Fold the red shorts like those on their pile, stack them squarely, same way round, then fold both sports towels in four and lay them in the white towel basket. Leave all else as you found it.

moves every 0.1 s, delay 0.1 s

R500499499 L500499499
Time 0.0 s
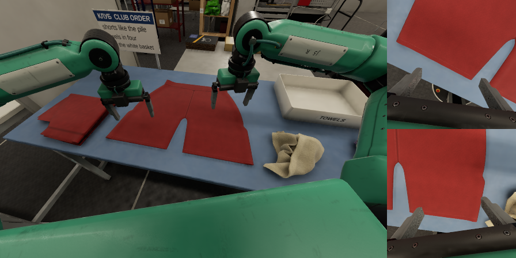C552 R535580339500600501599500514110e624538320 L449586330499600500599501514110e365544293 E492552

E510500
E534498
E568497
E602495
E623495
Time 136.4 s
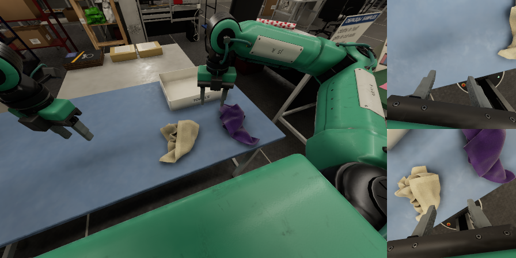C552 R519580342500600500600500491060e609545342 L416580304500600500600500491059e347543244 E480552

R495502501500500500497 L508502499501505500497
R494503502 L510503499501506500500
R494503503500499500500 L510503499500507500500
R493504503 L510503499500508499500
R492504503500499500496 L511504499501509499500
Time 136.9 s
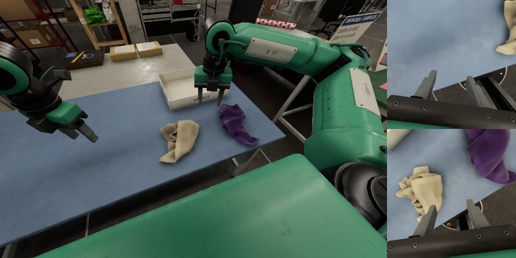C552 R517582344500600500600500492057e607546343 L420582304500600500598500480056e348544247 E480552

R491505503 L513505498501510500500
R491505503 L515506499501510500497
R490506504 L516506499501511499500
R489507504501499500497 L516507499501512499500
R488508504 L518509499501514499500
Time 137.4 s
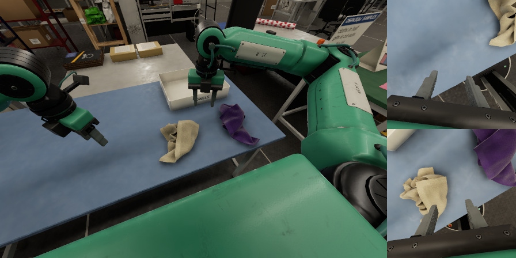C552 R511585346500600500600500492050e602547345 L427585304502600502593499462053e349545251 E480552

R488508505500499501500 L519510499502515500500
R487508506500499501500 L520511500502516500500
R487509505500499500497 L521511500501516499497
R486510505500499500500 L522513501501517499500
R486511505 L522513501502518499500e509505517
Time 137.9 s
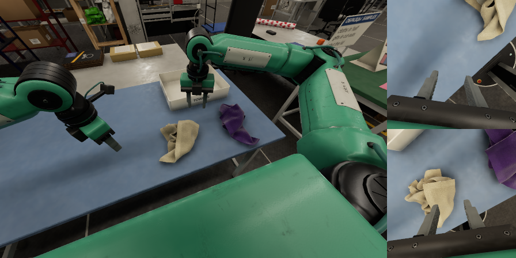C552 R505590349500600500600500494047e596549348 L438591304503600503578499438050e353548259 E480552

R487511505501499500500 L522514501502519499500
R487511504501498500496 L522514501502519499500
R487510504 L521515501501518499500
R487511504 L520515502501518498497
R488511504500499500500 L519516502501518498500
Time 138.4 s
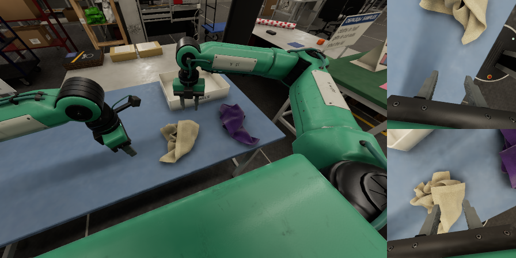C552 R498596352500600500600500497043e590552351 L449599305506600504553500415049e358552269 E480552

R489510504500499500497 L519516501501518498500
R489509503 L518515501501517499500
R490510502500499501500 L517515502500516499500
R491509502 L515514502500515499500
R492508502 L514514502501514498500
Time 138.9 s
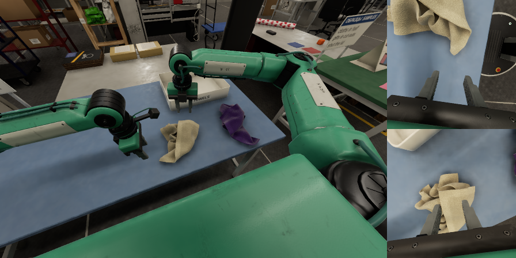C552 R492602354500600500600500498040e584555352 L458608307510599502524499403047e364559276 E480552

R493507502 L512513501501513498500
R494507501 L511512501501512499500
R495506501500499500500 L510510501500510499500
R495506501 L509509501500509499500
R496505500 L508509501501508499500
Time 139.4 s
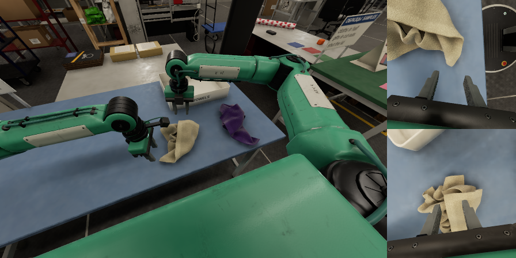C553 R488606355500600500600500499040e581557353 L464614308513599500503499400047e368564280 E480552

R496504500 L507508501501508499500
R497504500e494498501 L506507501500507500500
R497504500e495498501 L506506501500506500500
Re497500501 L504504500500504500500e501501502
Le499497500
